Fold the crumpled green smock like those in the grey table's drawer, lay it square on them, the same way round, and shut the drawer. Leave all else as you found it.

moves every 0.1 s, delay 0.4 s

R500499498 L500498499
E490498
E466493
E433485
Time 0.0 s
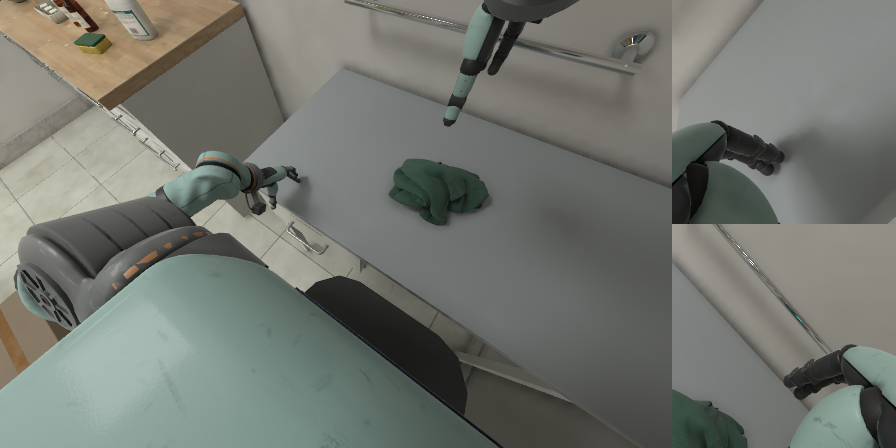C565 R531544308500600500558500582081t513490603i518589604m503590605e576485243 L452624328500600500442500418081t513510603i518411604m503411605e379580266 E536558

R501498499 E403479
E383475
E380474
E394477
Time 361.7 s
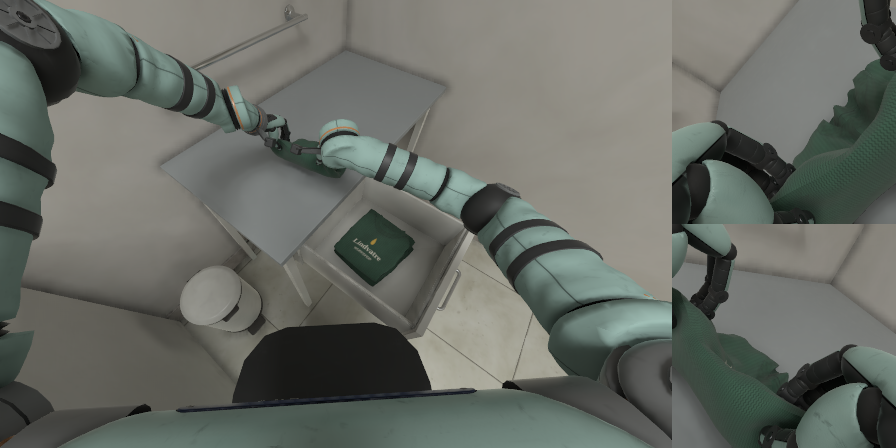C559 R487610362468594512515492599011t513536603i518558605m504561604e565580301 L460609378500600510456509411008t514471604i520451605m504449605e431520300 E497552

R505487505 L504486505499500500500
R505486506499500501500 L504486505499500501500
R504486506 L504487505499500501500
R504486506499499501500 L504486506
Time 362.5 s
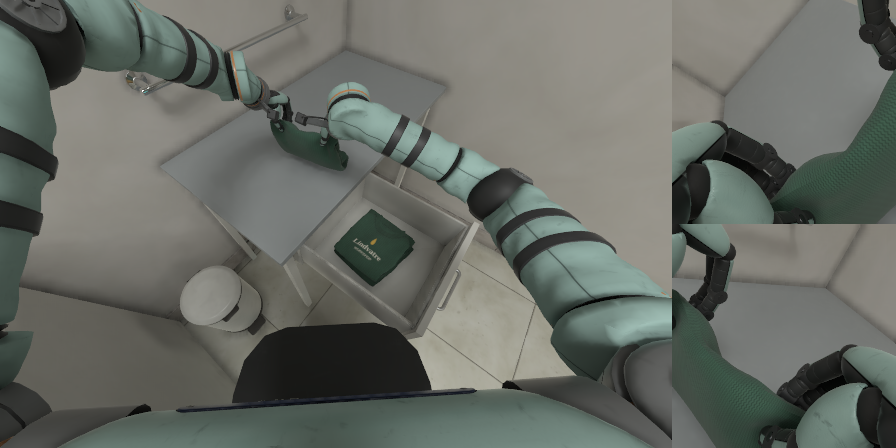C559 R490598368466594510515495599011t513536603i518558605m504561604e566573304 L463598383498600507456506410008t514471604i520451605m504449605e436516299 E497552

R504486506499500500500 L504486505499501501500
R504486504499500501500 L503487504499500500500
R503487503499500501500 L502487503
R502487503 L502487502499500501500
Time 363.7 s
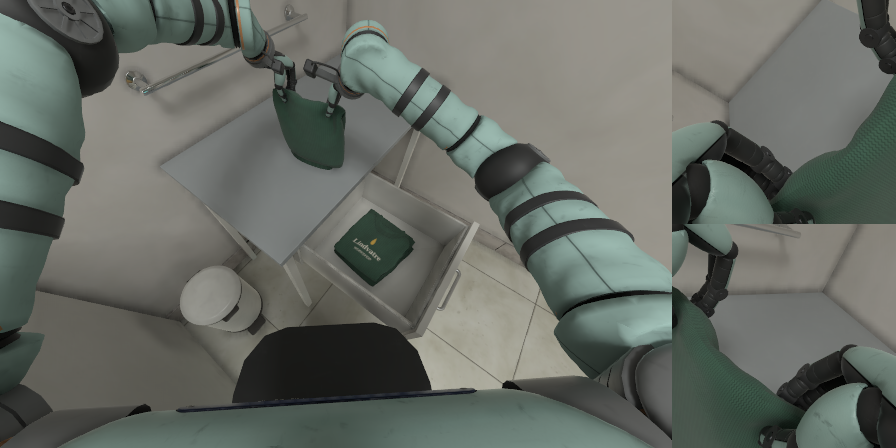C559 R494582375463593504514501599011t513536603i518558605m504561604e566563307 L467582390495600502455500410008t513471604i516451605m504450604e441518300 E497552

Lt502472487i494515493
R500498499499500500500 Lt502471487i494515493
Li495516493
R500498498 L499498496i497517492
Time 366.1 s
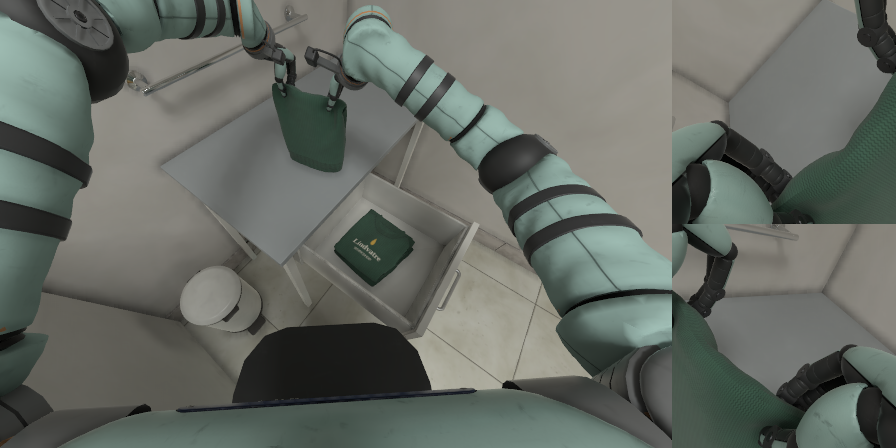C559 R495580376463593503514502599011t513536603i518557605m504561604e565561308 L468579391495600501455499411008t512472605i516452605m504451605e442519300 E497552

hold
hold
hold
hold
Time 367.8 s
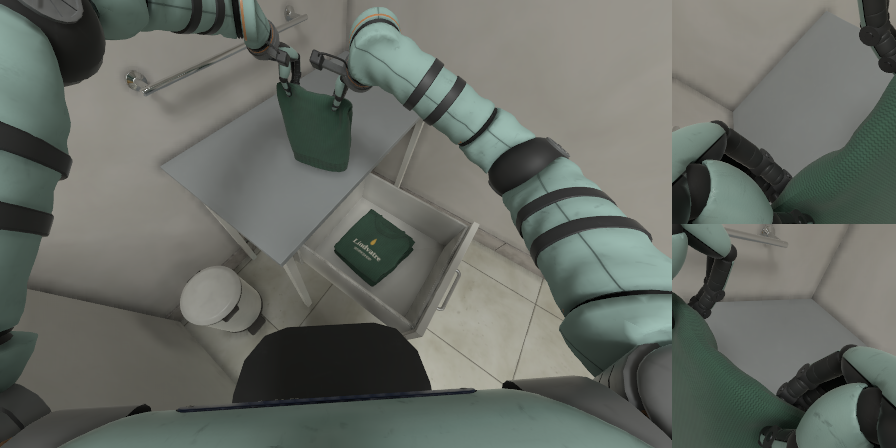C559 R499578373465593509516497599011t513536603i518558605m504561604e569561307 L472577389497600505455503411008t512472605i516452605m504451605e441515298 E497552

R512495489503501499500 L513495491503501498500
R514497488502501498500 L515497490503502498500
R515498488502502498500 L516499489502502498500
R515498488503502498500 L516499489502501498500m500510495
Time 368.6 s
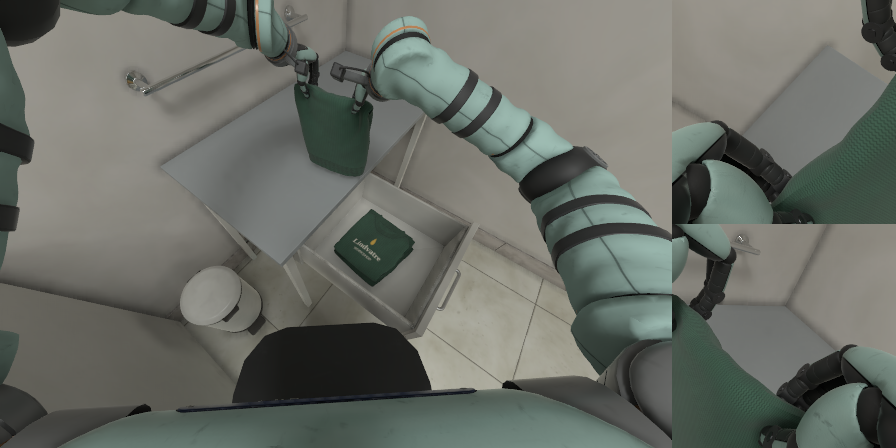C559 R510575365470594519520487597011t513536603i518558605m504561604e581562304 L484575383504599514452514413008t512471605i516452605m504450605e443506294 E497552

R514499488502501498500 L515498489502502498500
R514499488502501498500 L515498489503501498500
R514498488502502498500 L516498489503501498500
R515498487503502498500 L516498489503502498500
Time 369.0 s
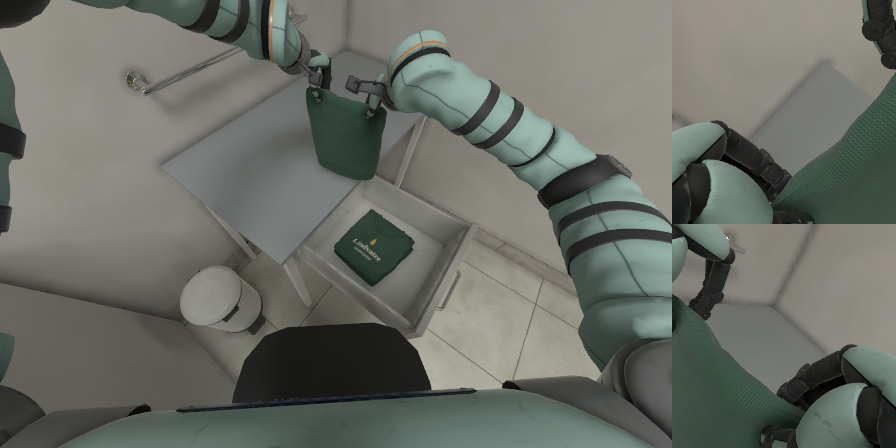C559 R517575361473593523522482596010t513536603i518558605m504561604e588563301 L491575379507598517450518415008t512471605i516451605m504450605e446503293 E497552

R515498487503501498500 L516499488503502498500
R515499486502501498500 L516499487502502498500
R516500486502502498500 L517500487502502498500
R516500486502502498500t503521489 L517500487502502498500
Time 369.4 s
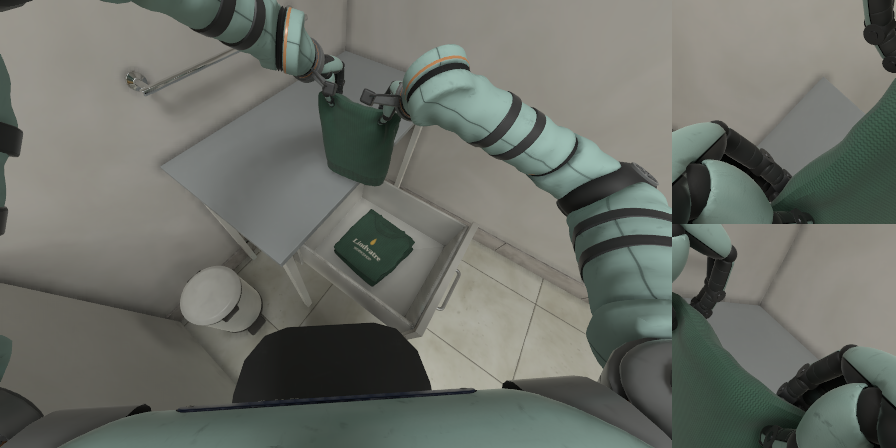C559 R524575356476593527523478595010t513536603i518558605m504561604e594563297 L498575374510597521449523417008t512471605i516451605m504450605e450501291 E497552

R515500486502502498500 L517499487502502498500e505502500
R515500486502502498500 L517499488503502498500e503503501
R515499486502502497500 L516500488503502498500e504503501
R515499485502502497500 L517499487503502498500e503503502
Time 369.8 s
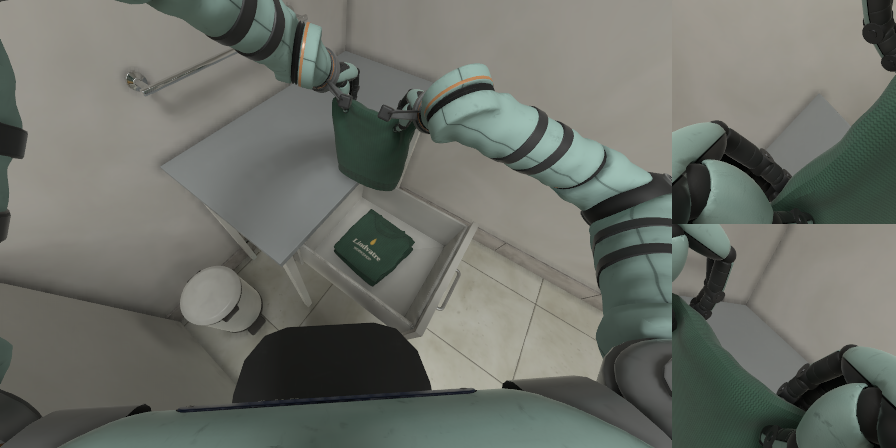C559 R531576351479593531525474593010t513537603i518558605m504561604e601563292 L506575369513596524447527420008t513471605i516451605m504450605e454499289 E497552

R516500485502502498500 L517500487502502498500e503504502
R516500486502502498500 L517500488502502497500e503505503
R516500486503502498500 L517500487503502497500e501505503
R515500487503502498500 L516500488503502498500e500506504
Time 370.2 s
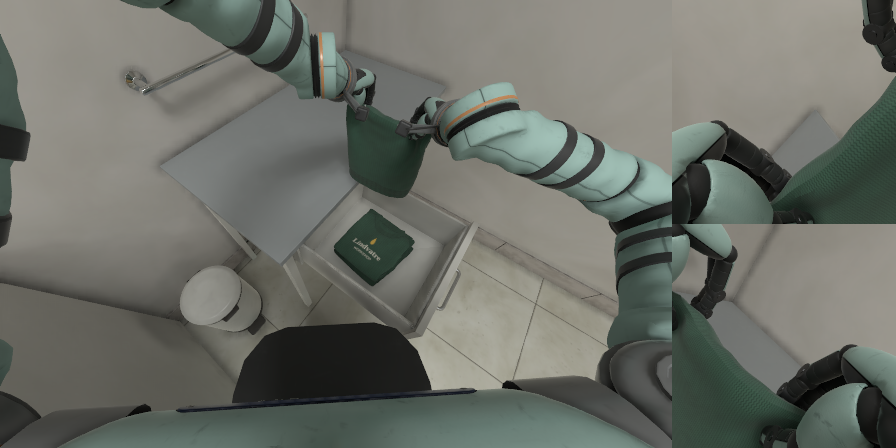C559 R539576345483592535527470592010t513537603i518558605m504561604e608562287 L514576364516595527446532422008t513471604i516451605m504450606e457498287 E497552

R511504489 L512504491e498510507
R507508492501501499500 L508508493501501499500e496512509
R505510494501501498500 L505510494501501498500e495514510
R505510494 L505510494501501498500e497514509
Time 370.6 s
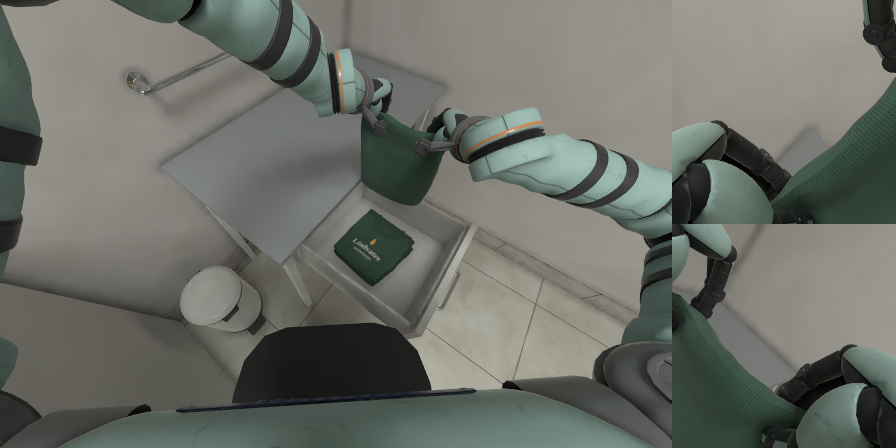C559 R546577339487591539529466589010t513537602i518558605m504561604e614561280 L523577360520593530445536425008t513471604i516451605m504450606e458499288 E497552

R505510493501501499500 L506511494501501499500e500514508
R505510493 L507510494501501499500
R505510493501501499500 L507510493501501499500
R505511493 L506510494501501499500i500520491
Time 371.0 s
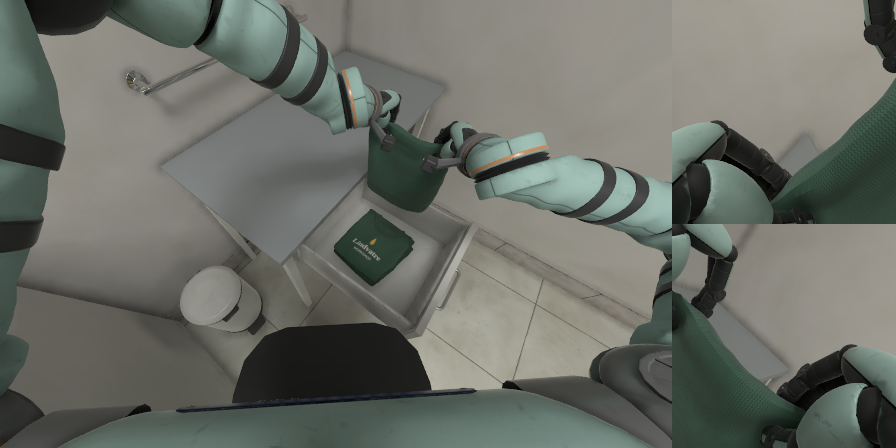C559 R550581336489591541529464589010t513537602i518558605m504561604e618561275 L527581357522592531444538426008t513471604i516451605m504450606e457503291 E497552

R504512496 L504512496
R503514499 L502514498
R502515500 L502515500
R502515500 L502515500i497519491
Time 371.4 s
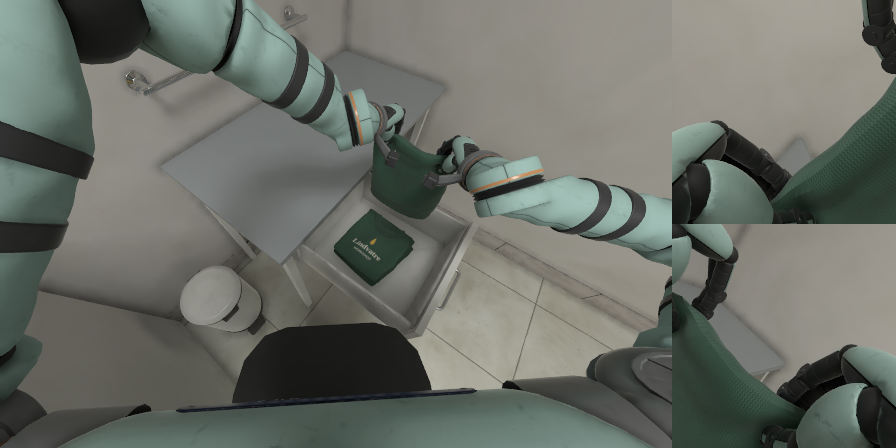C559 R553587334491590542530463588010t513537602i518558605m504561604e620563271 L530586355523592532444540428008t513471604i516451605m504450606e457508294 E497552

R503514500e500504496 L503515499501500500500
R503514499e501503496 L503514500e499520507
R502515499e501505496 L502514500e495523508
R502514500 L502515499e495523507
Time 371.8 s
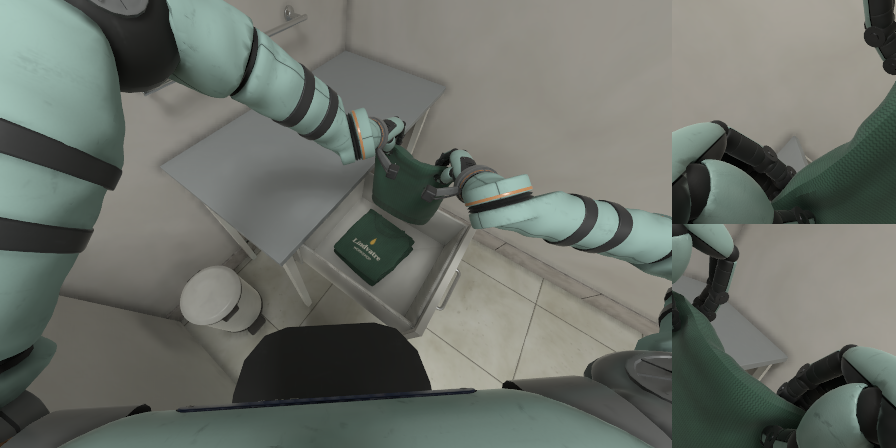C559 R555594334491590542530463588010t513537602i518558605m504561604e621566268 L532593355524592532444540428008t514471605i520451606m504450606e458514296 E497552

R502511501 L502512500e498519505
R502509501 L502509501
R502509501 L502508501
R502507501 L502507501
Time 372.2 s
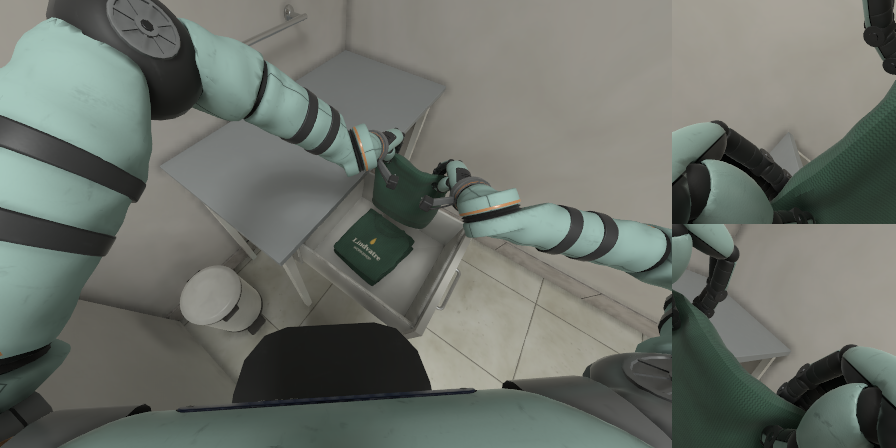C559 R556601334491590542530463588010t513537602i518558605m504561604e622568266 L533601355523592533443540428008t513471604i516451606m504450606e457522299 E497552

R502508501 L501508501
R502508502 L501508501
R502508501 L502508502
R502508501 L502508502
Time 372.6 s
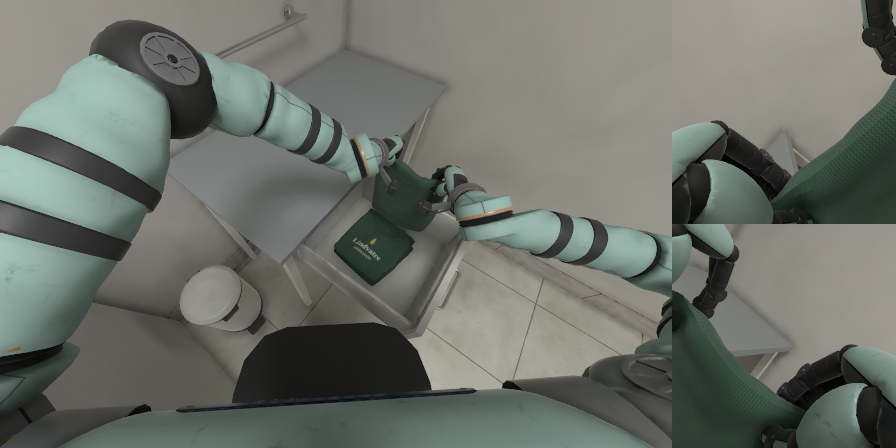C559 R558606335491590542530463588010t513537602i518558605m504561604e622569264 L535605356523592533443540428008t513471604i516451606m504450606e457529300 E497552

R502508502 L502508501
R501507501 L502508501
R500503500
hold
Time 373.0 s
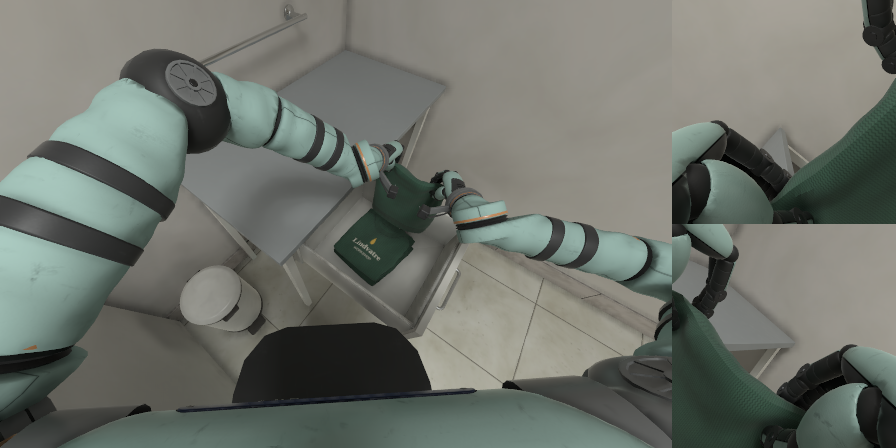C559 R559611336491590542530463588010t513537602i518558605m504561604e622571263 L536610357523592533443540428008t513471604i516451606m504450606e459534301 E497552

hold
hold
hold
L498498500
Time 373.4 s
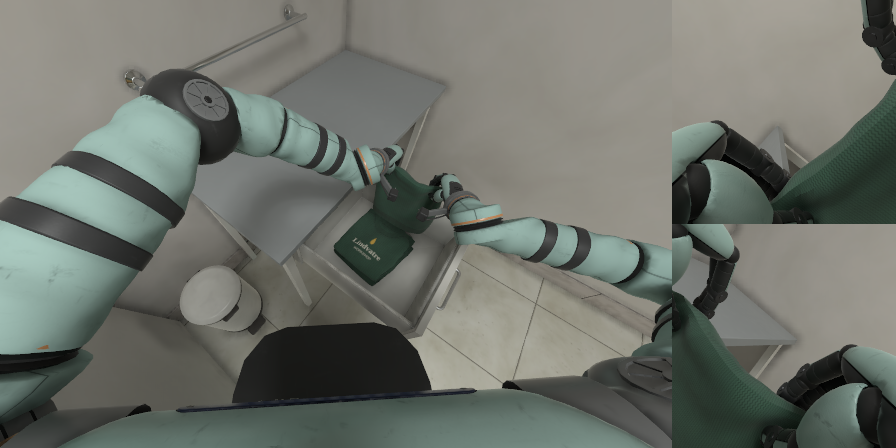C559 R560614337491590542530463588010t513537602i518558605m504561604e622573262 L537613358523592533443540428008t513471604i516451606m504450606e460538301 E497552

R498497500
L498498500
hold
hold
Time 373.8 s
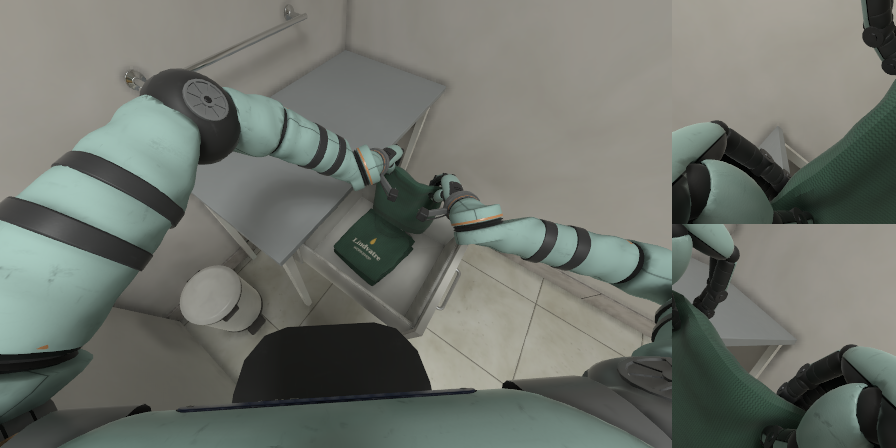C559 R560614337491590542530463588010t513537602i518558605m504561604e622573263 L537613358524592533443540428008t513471604i516451606m504450606e460538301 E497552

hold
hold
hold
hold
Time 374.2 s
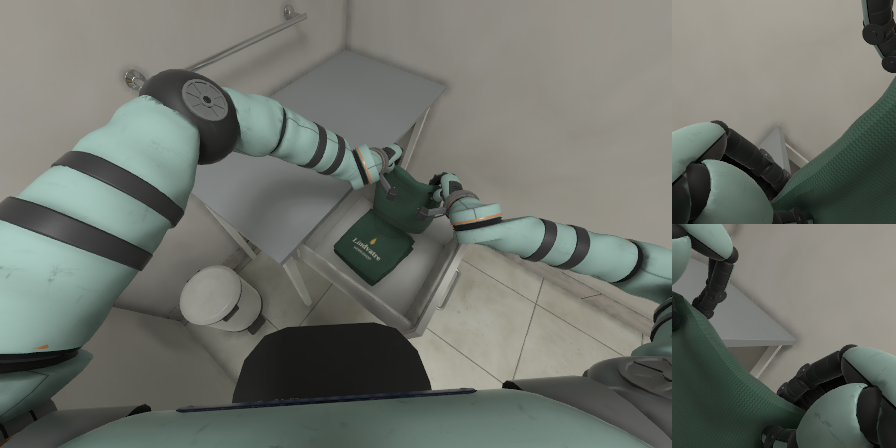C559 R559613337491590542530463588010t513537602i518558605m504561604e622573263 L537613358524592533443540428008t513471604i516451606m504450606e460538301 E497552

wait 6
L500498498e492513503
Le482524505
Le479530505
Le480533502
Le482536500
Le485538497
Le489541494
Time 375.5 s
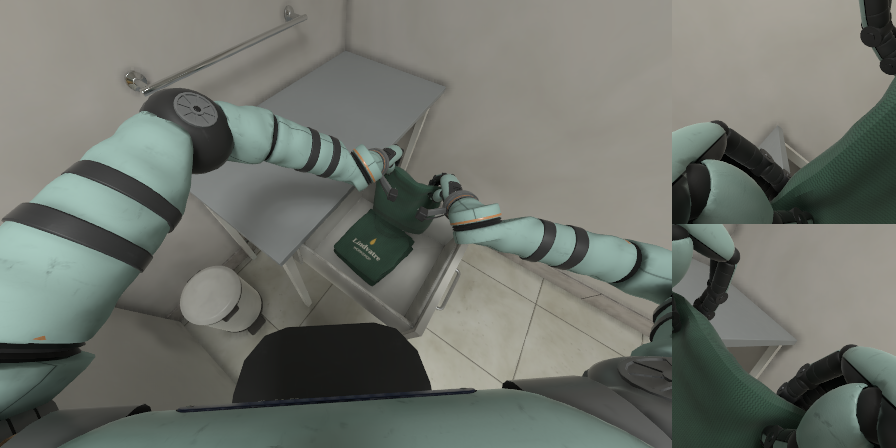C559 R559614337491590542530463588010t513537602i518558605m504561604e621573263 L537613358523592533443540428008t513471604i516451606m504450606e455543302 E497552

R500499500 L500500501500500500500e496531493
R502502502499500501500 L501503502499500501500e506513496
R504503503 L504504503499501502500
R505503503498501501500 L504503504499501502500
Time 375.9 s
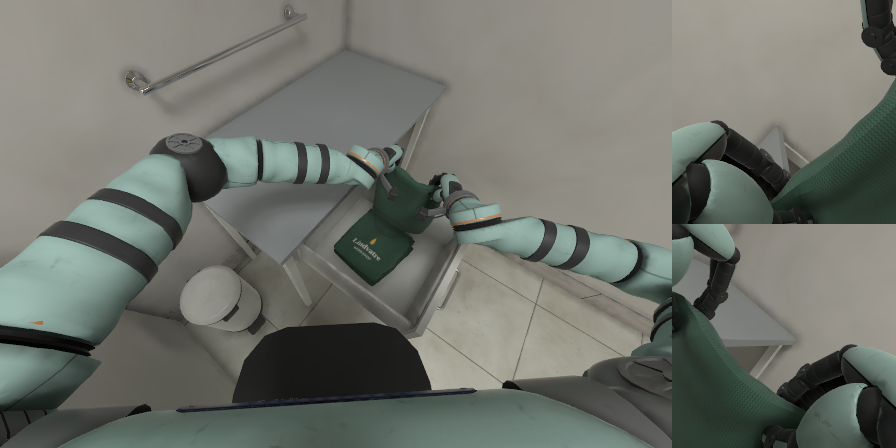C559 R559614337491590542530463588010t512537602i518558605m504561604e622573263 L537613358523592532443540428008t513471604i516451606m504450606e447558302 E497552

R504504504498501502500 L504504503499500501500
R503504504498500502500 L503504503498500501500
R502503502498500502500 L502504502497500503500
R501503500497500503500 L500503500497500504500
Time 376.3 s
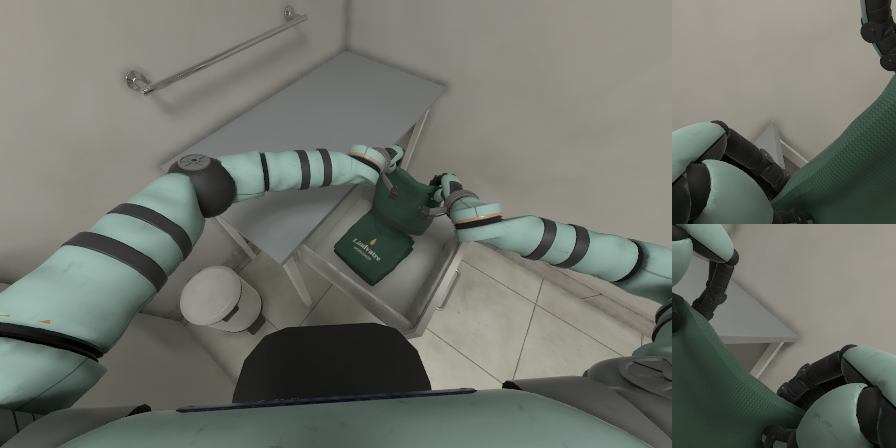C559 R561616339490591540531464588010t512537602i518558605m504561604e622572263 L538615360521593530442537427008t513471604i516451606m504450606e448565301 E497552

R500504499495500504500e501493503 L500503498496500504500
R499504499495500505500 L499503499495500504500
R497502497496500504500 L497503497496500504500
R495501494497500503500 L494501493497500503500
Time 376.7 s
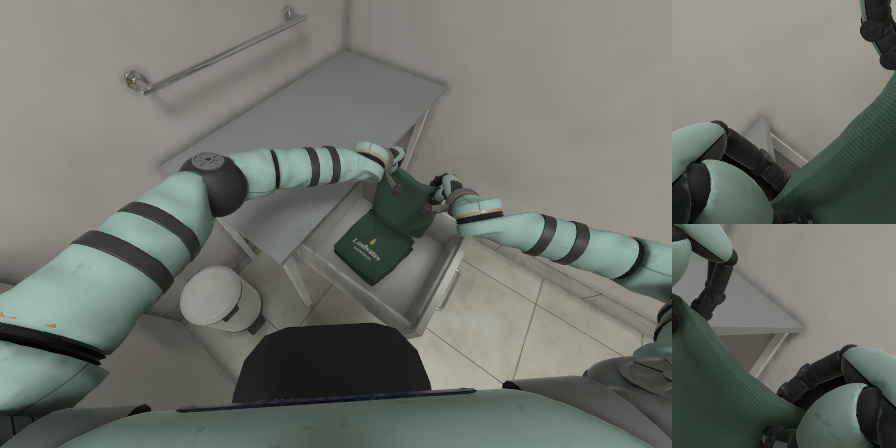C559 R562618340487592537533469589010t512537602i518558605m504561604e622572263 L540618361518595527441532426008t513471604i516451606m504450606e453564300 E497552

R492500492497499502500 L492499491497500503500
R491500491497499502500 L491499491498500503500
R492499491498500502500 L491500491498500502500
R493500492498500503500 L492500491497500502500
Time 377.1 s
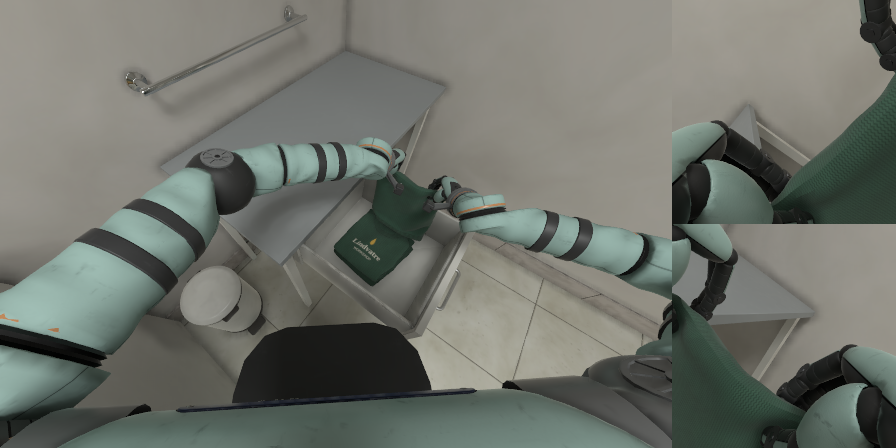C559 R562620340481593530534478591010t512537602i518558605m504561604e622570263 L539621361512597520439523424008t513471604i516451605m504450605e457561300 E497552

R492500492497500503500 L492500491497500502500
R492499492497500502500 L492500491498500502500
R492500492498500502500 L492500492498500502500
R493502492 L493501492498500502500
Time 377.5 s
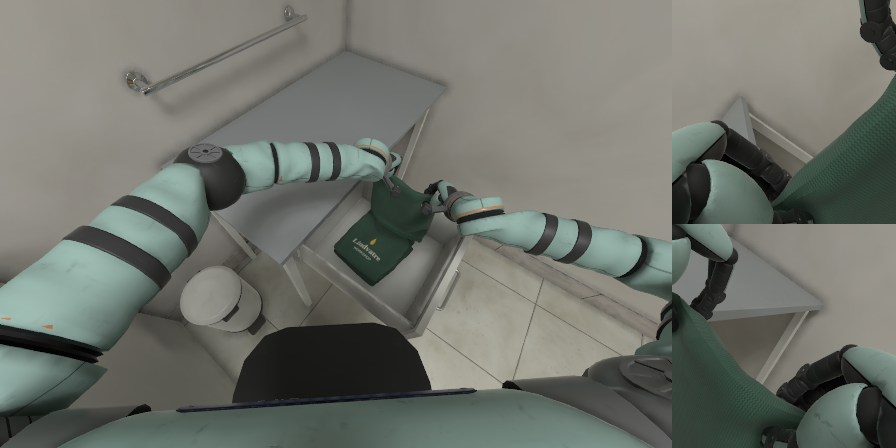C559 R558621336477594526535482592010t512536603i518557605m504561604e622571263 L536621357509598517438518423008t513471605i516451605m504450605e454560301 E497552

R494503492499500501500t504522489 L493503492498500502500
R493503493498500501500 L493503492
R493503493498500501500 L493503493499500501500
R493503493499500501500i499482494 L493503493498500502500
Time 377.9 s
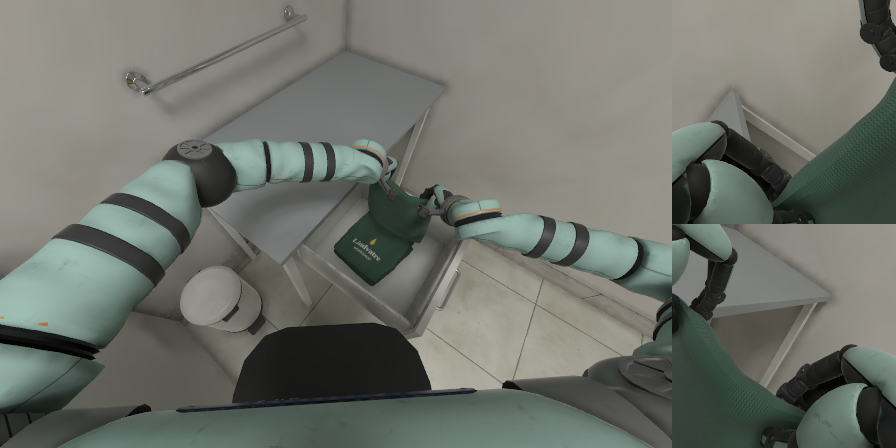C559 R555622333474594523535487593010t512536603i518557605m504561604e622572263 L532622354505599513438514423008t513471605i516451605m504451605e450559302 E497552

R493503492499500501500 L493503492
R493503492499500501500m500494498 L493503492499500501500e496498501
R493503493499500501500i498482494 L493503492498500501500
R494503493499500501500 L493503493498500501500
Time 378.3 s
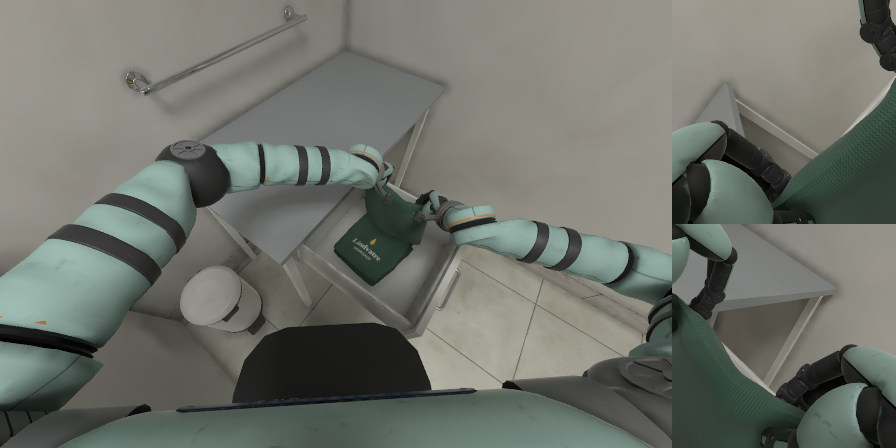C559 R552625330472594521536490593010t512536603i518557605m504561604e621574263 L530625351503599511438511423008t513471605i516451605m504451605e448560302 E497552

R494504493499500501500t504523488m500494499 L494503493499500501500
R493505493499500501500 L494505493499500501500
R493506493499500501500 L494506493499500501500
R494506493 L493506493
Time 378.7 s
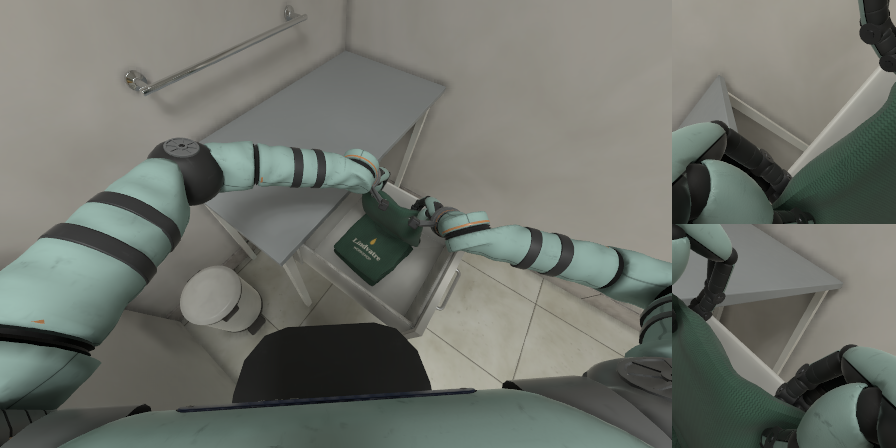C559 R550627327471594519536492593010t512536603i518557605m504561604e620577263 L527627348502600509438508422008t513471605i516452605m504451605e446559302 E497552

R494506494 L493506493499500501500
R494506494499499501500i499482494 L494506493
R495506494 L494506494
R494506493e497505501 L494506494499500501500
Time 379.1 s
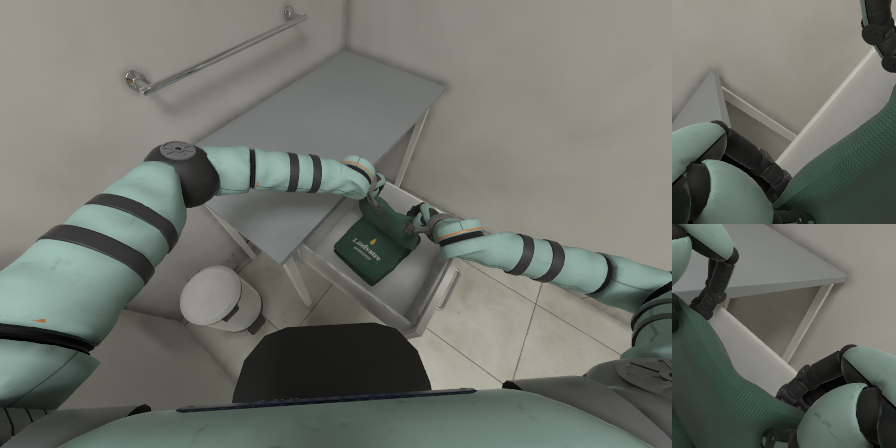C559 R547630324469593518536494593010t511536603i518557605m504561604e619580262 L524630345500600507437506422008t513471605i516452605m504451605e444560302 E497552

R493506493499500501500e496505501 L494506493
R494506494e496506500 L494506493
R496504495 L495504495e496508498
L497501497e498507498
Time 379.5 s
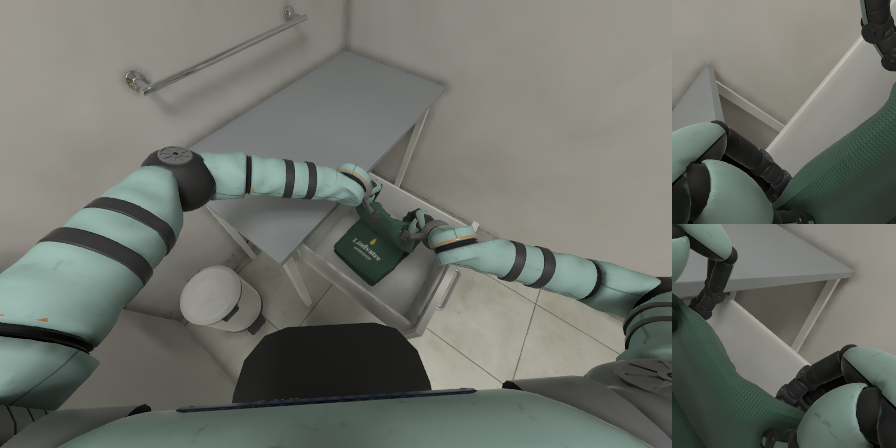C559 R545633322468593517535495593010t511536603i518557605m504561604e618583261 L522633343499600506438504422007t513471605i516452605m504451605e441562302 E497552

hold
hold
hold
R499498499
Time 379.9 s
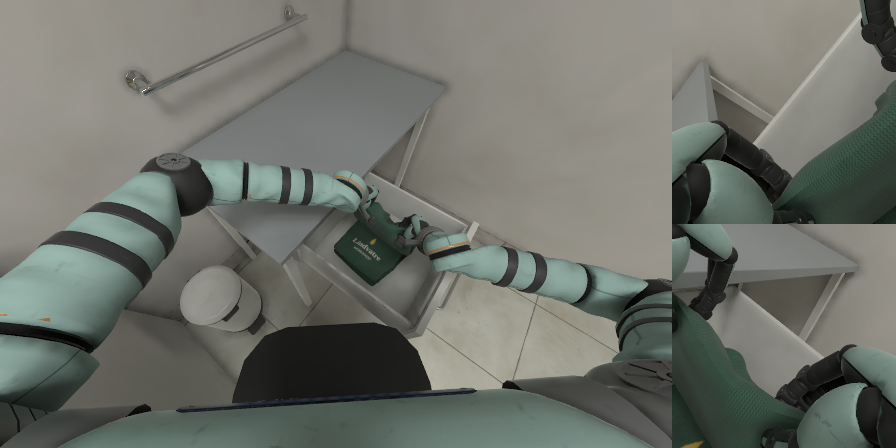C559 R543636320467593516535496593010t511536603i518556605m504561604e617585261 L520636341499600506437504422007t513472605i516452605m504451605e439565301 E497552

hold
R498499498 L498499498
R497502497 L497502496
R496505495 L496505495499500501500
R495506494499500501500 L495506495
R495506495 L495506495
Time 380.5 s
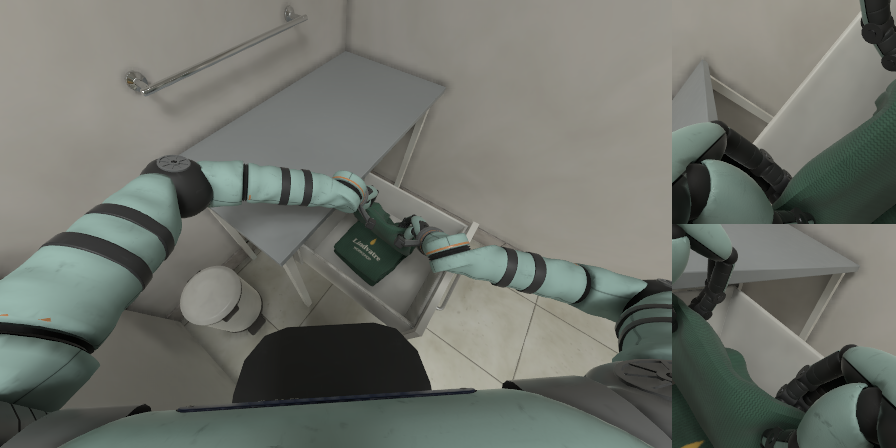C559 R543636320467593516535496593010t511536603i518556605m504561604e616586261 L520636341499600506437504422007t513472605i516452605m504451605e439566301 E497552

R495506495 L495506495
R495506495 L495506495500500501500
R496506495499500500500 L495506494499500501500
R496505495 L496506494
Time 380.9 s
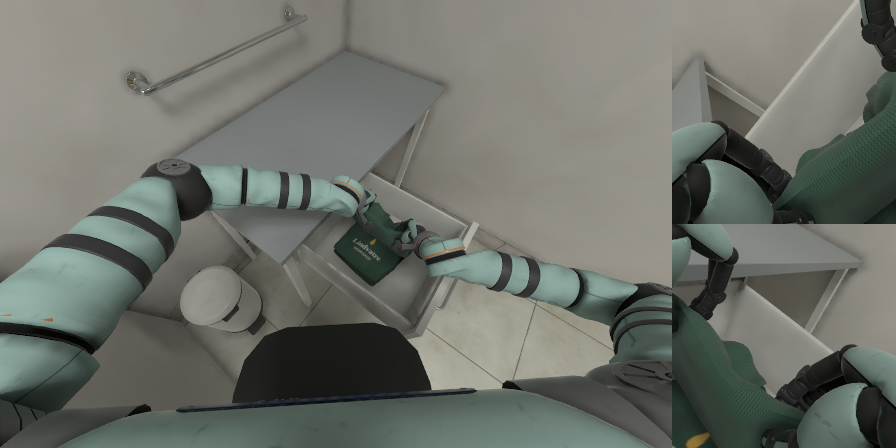C559 R541639318467593515536497593010t511536603i518556605m504561604e615588260 L518639339498600505437502422007t513472605i516452605m504451605e438567301 E497552

R495505494 L496506495
R495506494500500501500 L495505495
R495506495 L495505495499500501500
R495506495499500501500 L495506495
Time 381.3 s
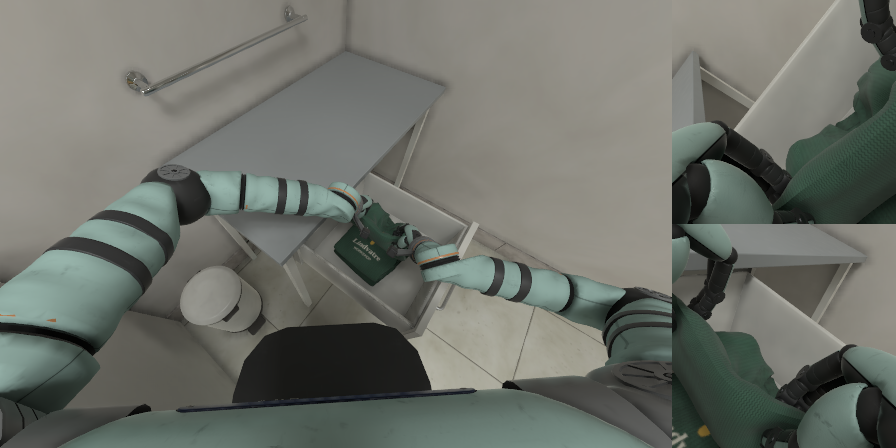C559 R540643316466593515536498593010t511536603i518556605m504561604e614591259 L517642337497600504437501422007t513472605i516452605m504451605e437569300 E497552

R496506495 L495506495
R496505495i499482494e497503502 L495506495
R496505495 L495506495
R496505496 L496505496
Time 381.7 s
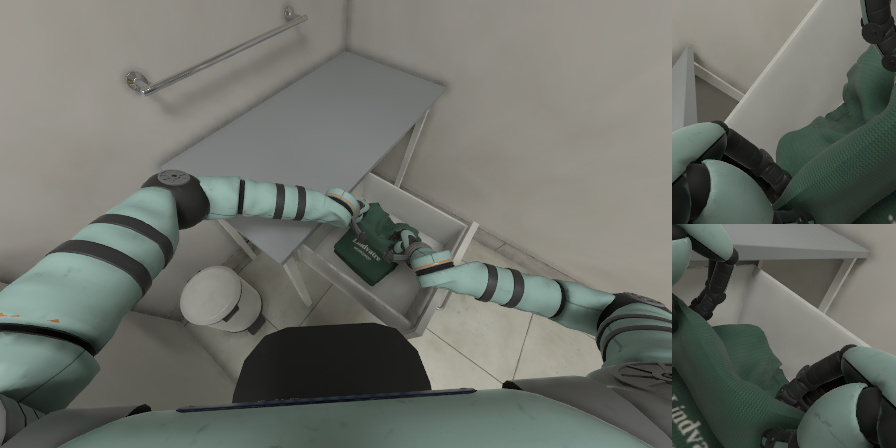C559 R538646314465593514536499593010t511536603i518556605m504561604e613593258 L515646336496600503437500422007t513472605i516452605m504451605e436571300 E497552

R496505496m500494498 L496504496
R496505496 L496505496
R496505496 L496505496
R496505496 L496505496
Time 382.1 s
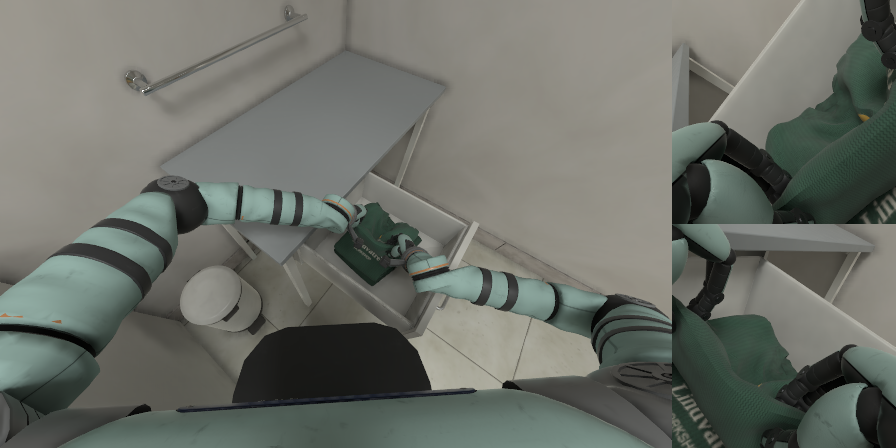C559 R536649313465593514536500593010t511536603i518556605m504561604e611595257 L513649334496600503437500422007t513472605i516452605m504451605e434574298 E497552

R496505496 L496505495
R497505496 L497505495
R497505496 L497505496
R496505495 L496505496
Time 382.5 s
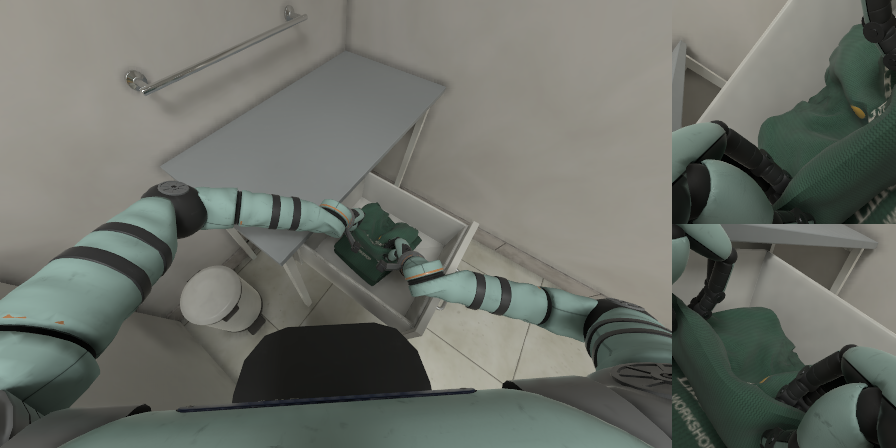C559 R535652311465593514536500593010t511536603i518556605m504560604e610597256 L512652332496600503437500422007t513472605i516452605m504451605e433576298 E497552

R496505495 L496505496
R497505496 L496505496e501501499
R497504497 L497505496
R497503498 L498503497
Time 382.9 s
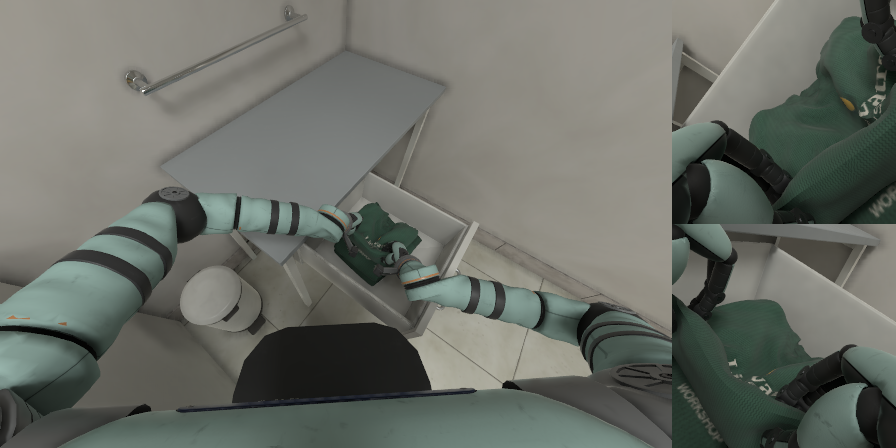C559 R533655310465593514536500593010t511536603i518556605m504560604e608599255 L511655331496600503437500422007t513472605i516452605m504451605e432578297 E497552

R497503498 L498503497
R498503497 L497503498
R498504497 L497503498
R498504497e498501503 L497503497
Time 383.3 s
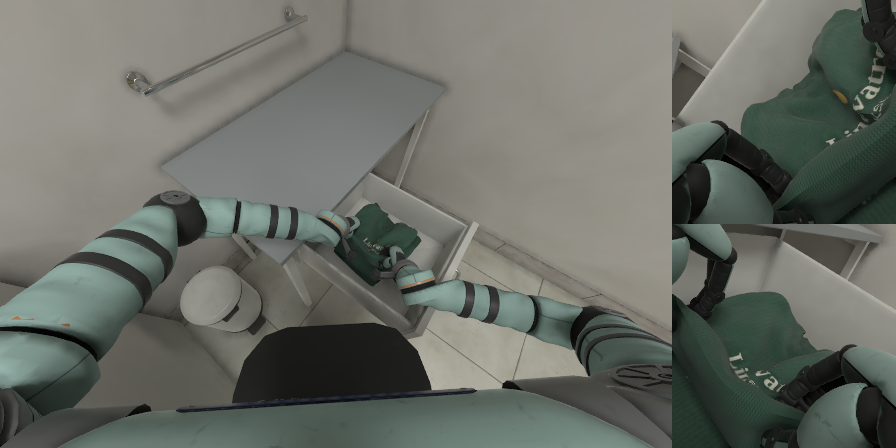C559 R532658309465593514536500593010t511536603i517556605m504560604e607601254 L509658330496600503437500422007t513472605i516452605m504451605e432579296 E497552

R498503497 L498504497
R498503498 L498504497
R497504498 L497504497
R498504497 L497503498
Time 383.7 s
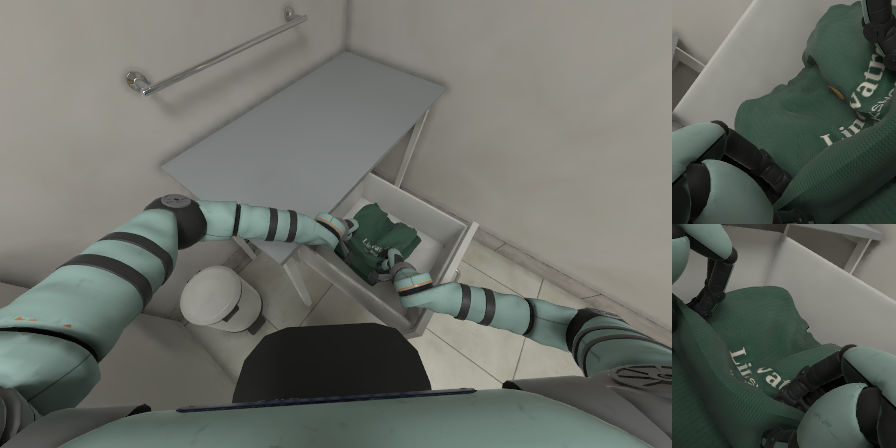C559 R531660308465593514536500593010t511535603i517556605m504560604e606602254 L509660329496600503437500422007t513472605i516452605m504451605e431581295 E497552

hold
hold
hold
hold
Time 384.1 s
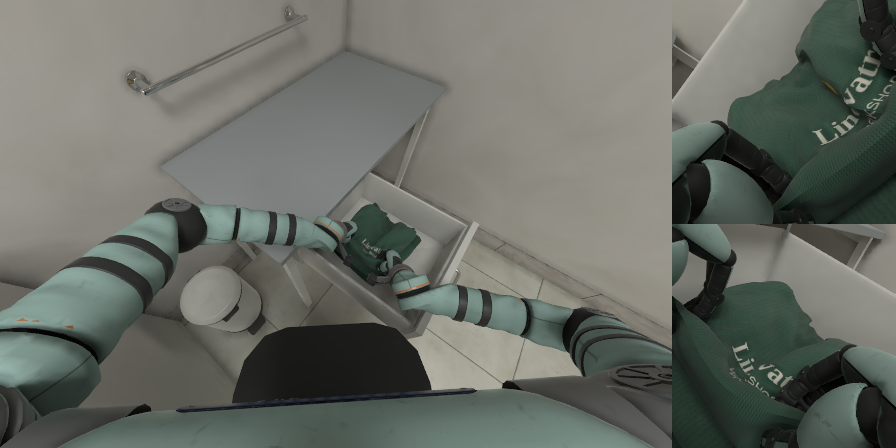C559 R531662307465593514536499593010t511535603i517556605m504560603e605603254 L508662328496600503437500422008t513472605i516452605m504451605e431582294 E497552

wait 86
R498499499499500500500 L499498498499500501500
R498498498498500501500 L499497498
R498498498 L499497498499500501500
R497498498498499501500 L499497498499500501500
R496498497498499501500 L498497497499500501500
R496499496499500501500 L497498496499500501500
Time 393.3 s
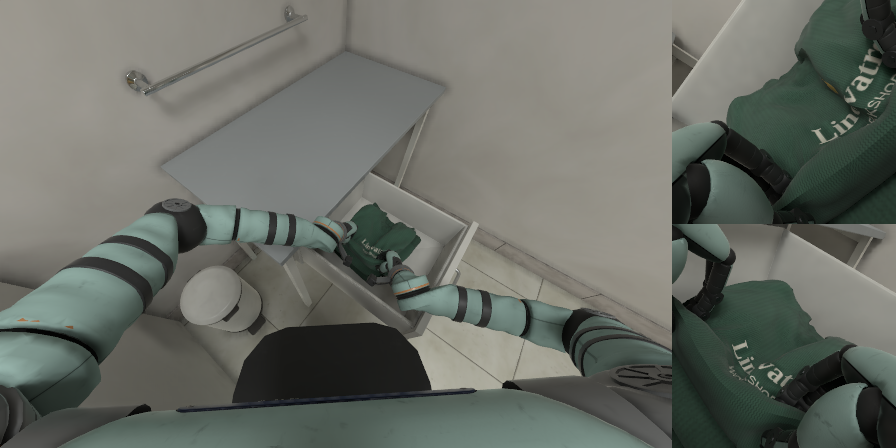C559 R531662307465593514536500593010t511535603i517556605m504560603e605603254 L508662328496600503437499422008t513472605i516452605m504451605e431582294 E497552

R496499496499500501500 L496499496499500501500
R496499496498500501500 L496499496499500501500
R496499496498500501500 L496499497498500501500
R497500496499500502500 L497499497498500501500
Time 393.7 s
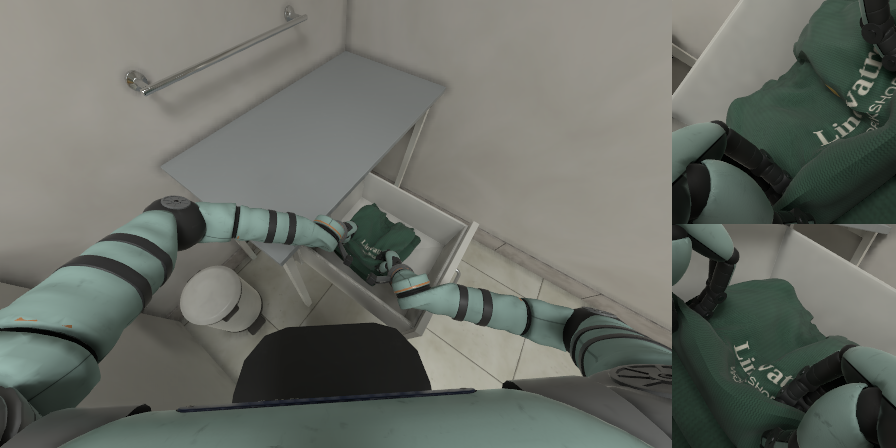C559 R530661306464593511535502594010t511535603i517556605m504560603e605603254 L507661327494600502437498422007t513472605i516452605m504451605e431581295 E497552

R498501498499500502500 L498500498499500502500
R499503499498500501500 L499502499499500502500
hold
hold
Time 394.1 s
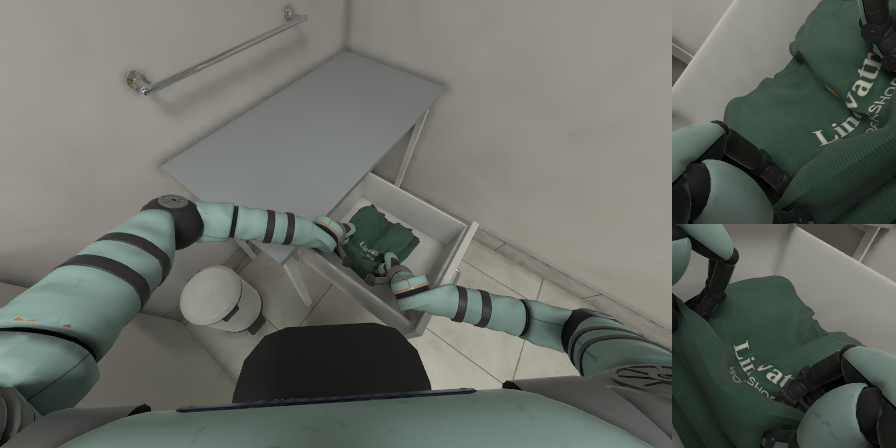C559 R529661305463592510536505593010t511535603i517556605m504560603e605603253 L506661326493600500437495422007t513472605i516452605m504451605e430581295 E497552

hold
hold
hold
R498500498499499501500t505521490i500484495m500496500 L498499498499500500500t503473488i501516493m500507497
